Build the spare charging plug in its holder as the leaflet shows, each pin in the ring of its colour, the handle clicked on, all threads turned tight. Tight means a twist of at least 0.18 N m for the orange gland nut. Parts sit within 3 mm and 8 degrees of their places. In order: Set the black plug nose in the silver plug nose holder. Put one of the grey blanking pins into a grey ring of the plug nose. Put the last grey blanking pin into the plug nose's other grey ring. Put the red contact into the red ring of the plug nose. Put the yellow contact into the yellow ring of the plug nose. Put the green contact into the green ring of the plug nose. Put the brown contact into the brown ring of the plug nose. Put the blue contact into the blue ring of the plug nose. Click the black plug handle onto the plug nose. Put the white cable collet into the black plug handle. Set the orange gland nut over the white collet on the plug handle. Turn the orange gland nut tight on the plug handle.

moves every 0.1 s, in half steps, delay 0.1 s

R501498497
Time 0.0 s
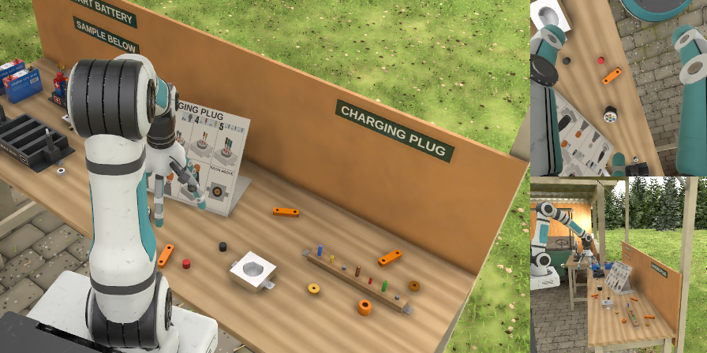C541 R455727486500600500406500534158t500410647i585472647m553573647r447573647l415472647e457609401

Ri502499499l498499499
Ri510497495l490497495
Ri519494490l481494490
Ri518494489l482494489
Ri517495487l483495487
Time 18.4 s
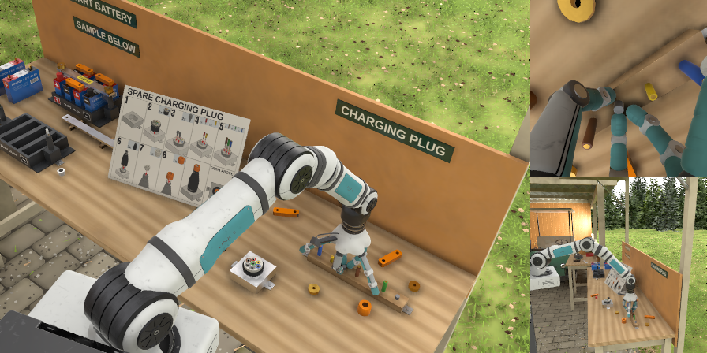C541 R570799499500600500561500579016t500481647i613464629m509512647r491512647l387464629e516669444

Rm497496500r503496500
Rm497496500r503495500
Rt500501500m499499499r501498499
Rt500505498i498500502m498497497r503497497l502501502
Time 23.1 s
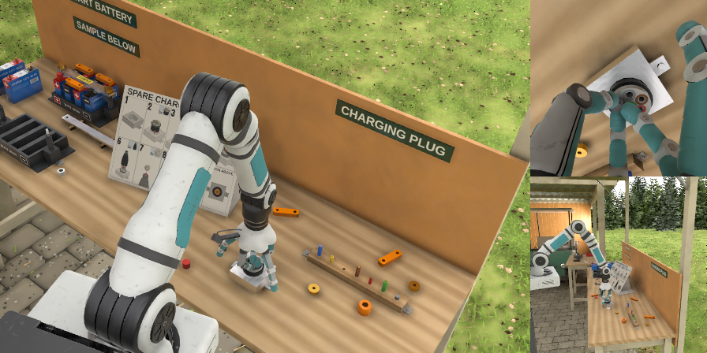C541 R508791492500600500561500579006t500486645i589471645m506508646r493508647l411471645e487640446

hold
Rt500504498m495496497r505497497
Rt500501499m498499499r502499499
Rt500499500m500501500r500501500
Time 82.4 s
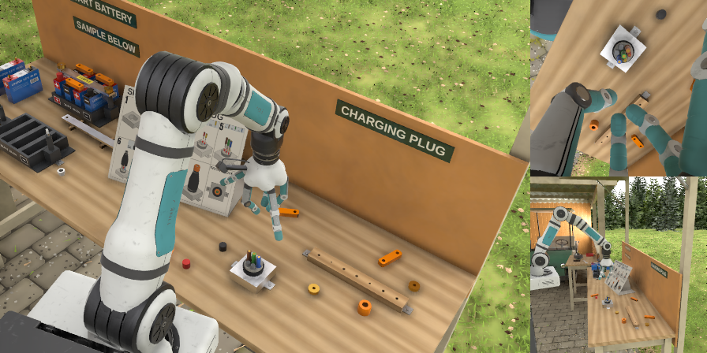C541 R512740493500600500580500560021t500481647i610464631m511515648r489515648l392465634e475617419

Rt500446504i481507512m534546503r466547503l517506510
Rt500445497i481507511m536548496r464549496l519506511
Rt500459493i486505507m525534493r475534493l513504507
Rt500478494
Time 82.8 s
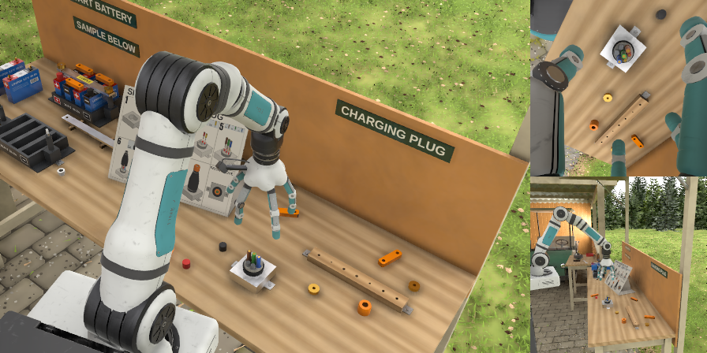C541 R512740493500600500580500560148t500417650i589472646m548566650r452567649l411471645e475617420

Ri497501501
Rt500498499
Rt500501500
Rt500501500 B505504502
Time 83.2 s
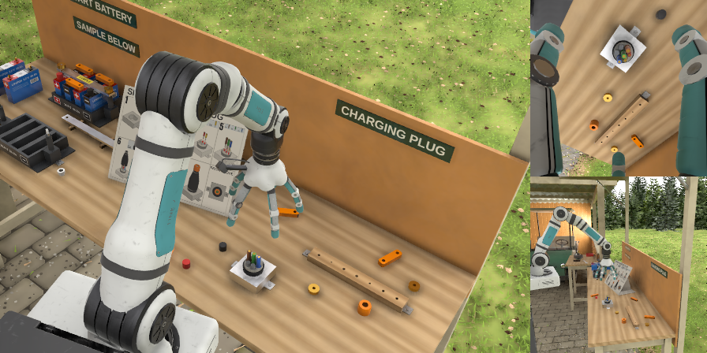C541 R512740493500600500580500560158t500409647i585473647m553572647r447572647l414472647e475617420

B514512506
B525520509
B534527512
B540533515
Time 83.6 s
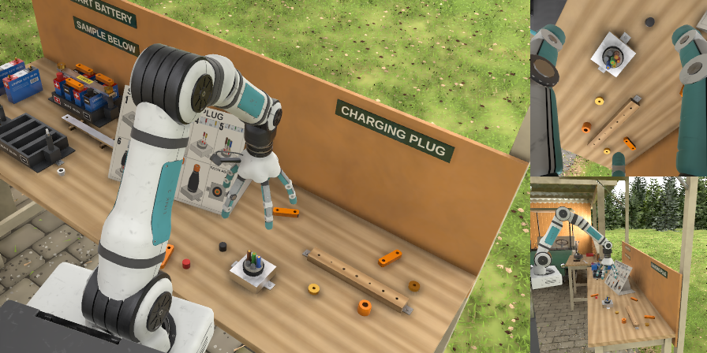C541 R505740505500600500579500562158t500410647i585473647m553572647r447572647l414472647e470617432

B544536518
B546538518
B546537518
B543535517
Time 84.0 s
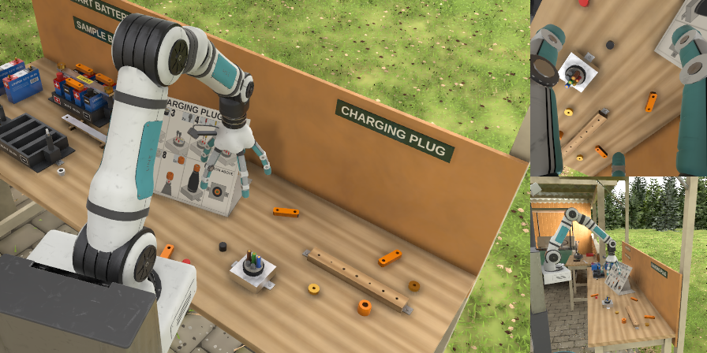C541 R488740532500600500575500566158t500410647i585473647m553572647r447572647l414472647e458617456

B537530515
B530525512
B522517508
B512509504
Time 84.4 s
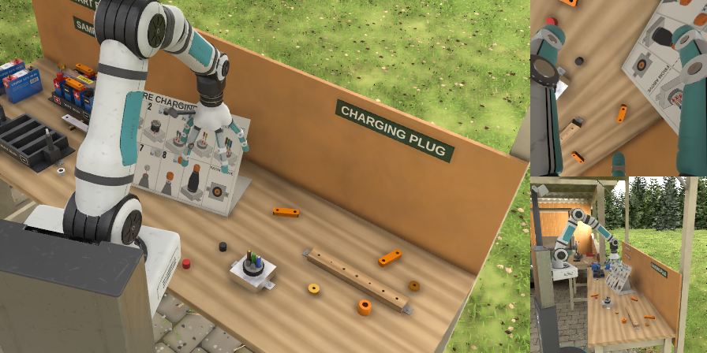C541 R476740550500600500573500568158t500410647i585473647m553572647r447572647l414472647e448617472

hold
B500500500
B501501501
B502502501
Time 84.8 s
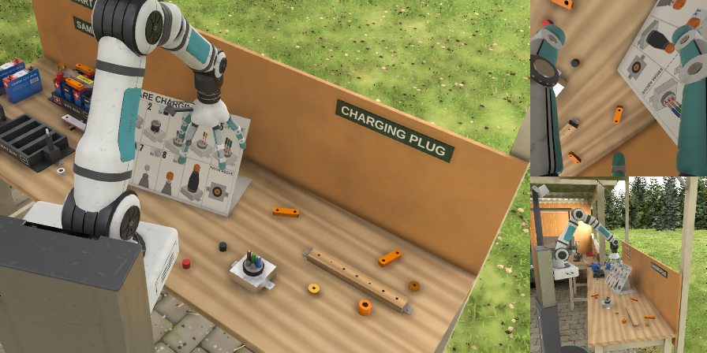C541 R476740550500600500573500569158t500410647i585473647m553572647r447572647l414472647e448617473

B503503501
B505504501
B506504502
B506504502
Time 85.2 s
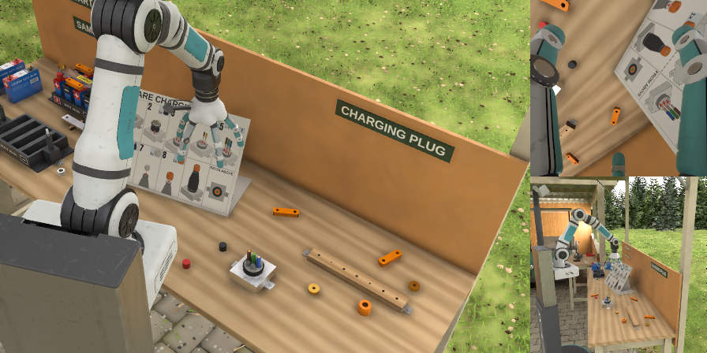C541 R474740554500600500572500569158t500410647i585473647m553572647r447572647l414472647e446617476

B505504503
B506505503
B507506503
B508506502
